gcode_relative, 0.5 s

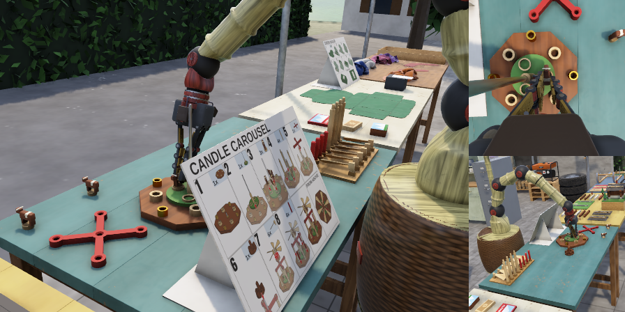R 654 -57 74, 12 30 -95, 94 -35 0, 13. Base. Camera 391 837 500, 13 -92 -38, -99 -16 5

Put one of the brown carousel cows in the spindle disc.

G91 G1 X0.2 Y0.1 Z1.6 A0.1 B0.0 C0.0 S28.0
